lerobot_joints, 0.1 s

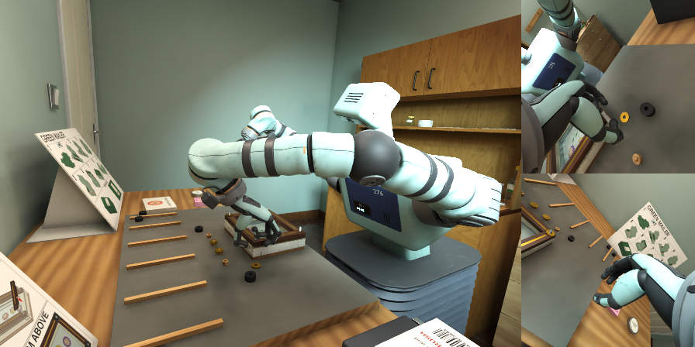R joints 151 105 -103 130 -117 90 -150, 491 -280 974, 1 0 -100, 100 0 1, 28, tips 13 19 104, 20 59 105, 5 60 105. L joints 130 29 -108 52 -97 149 -31, 570 72 880, 0 0 -100, 97 -24 0, 19, tips 13 -17 90, 14 -60 91, 5 -36 62. Torso joints 85. Base. Camera 783 514 1131, -43 -88 -19, -90 43 5
{"right_j1.pos": 151.4, "right_j2.pos": 104.9, "right_j3.pos": -103.0, "right_j4.pos": 130.4, "right_j5.pos": -117.3, "right_j6.pos": 89.7, "right_j7.pos": -149.8, "right_grip.pos": 34, "right_thumb_x.pos": 12.8, "right_thumb_y.pos": 19.4, "right_thumb_z.pos": 104.1, "right_index_x.pos": 20.2, "right_index_y.pos": 59.5, "right_index_z.pos": 105.5, "right_middle_x.pos": 5.4, "right_middle_y.pos": 59.7, "right_middle_z.pos": 105.1, "left_j1.pos": 130.4, "left_j2.pos": 29.5, "left_j3.pos": -108.4, "left_j4.pos": 51.7, "left_j5.pos": -97.5, "left_j6.pos": 149.4, "left_j7.pos": -30.8, "left_grip.pos": 23, "left_thumb_x.pos": 13.4, "left_thumb_y.pos": -17.0, "left_thumb_z.pos": 90.2, "left_index_x.pos": 13.9, "left_index_y.pos": -60.5, "left_index_z.pos": 91.1, "left_middle_x.pos": 5.3, "left_middle_y.pos": -36.4, "left_middle_z.pos": 62.1, "t1.pos": 84.6, "forward.pos": 0.0, "left.pos": 0.0, "turn_left.pos": 0.0}

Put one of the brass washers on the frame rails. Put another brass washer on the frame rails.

{"right_j1.pos": 151.4, "right_j2.pos": 104.9, "right_j3.pos": -103.0, "right_j4.pos": 130.4, "right_j5.pos": -117.3, "right_j6.pos": 89.7, "right_j7.pos": -149.8, "right_grip.pos": 35, "right_thumb_x.pos": 12.9, "right_thumb_y.pos": 19.5, "right_thumb_z.pos": 104.1, "right_index_x.pos": 20.2, "right_index_y.pos": 59.5, "right_index_z.pos": 105.4, "right_middle_x.pos": 5.4, "right_middle_y.pos": 59.7, "right_middle_z.pos": 105.1, "left_j1.pos": 128.9, "left_j2.pos": 29.6, "left_j3.pos": -107.2, "left_j4.pos": 52.3, "left_j5.pos": -97.2, "left_j6.pos": 147.3, "left_j7.pos": -28.6, "left_grip.pos": 23, "left_thumb_x.pos": 13.4, "left_thumb_y.pos": -17.5, "left_thumb_z.pos": 90.0, "left_index_x.pos": 13.9, "left_index_y.pos": -60.3, "left_index_z.pos": 91.8, "left_middle_x.pos": 5.4, "left_middle_y.pos": -36.5, "left_middle_z.pos": 62.3, "t1.pos": 84.6, "forward.pos": 0.0, "left.pos": 0.0, "turn_left.pos": 0.0}
